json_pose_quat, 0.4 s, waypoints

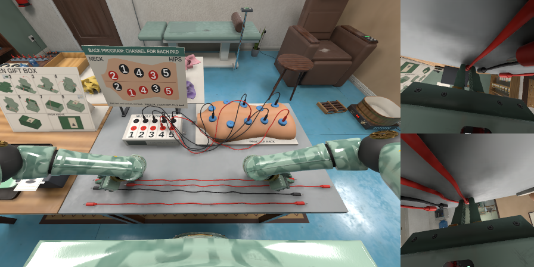R 344 -357 15, 2 -82 -57, 100 2 0, 11. L 341 400 15, 0 83 -56, -100 0 0, 10. Base. Head 0 53. Camera 130 0 595, 61 0 -79, 0 -100 0
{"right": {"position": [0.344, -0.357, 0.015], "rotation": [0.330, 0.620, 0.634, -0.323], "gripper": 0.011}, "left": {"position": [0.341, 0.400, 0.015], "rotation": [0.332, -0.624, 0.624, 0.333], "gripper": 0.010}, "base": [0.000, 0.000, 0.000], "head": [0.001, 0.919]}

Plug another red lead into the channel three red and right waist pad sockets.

{"right": {"position": [0.370, -0.352, 0.061], "rotation": [0.311, 0.653, 0.625, -0.296], "gripper": 0.000}, "left": {"position": [0.359, 0.386, 0.058], "rotation": [0.310, -0.663, 0.615, 0.295], "gripper": 0.000}}
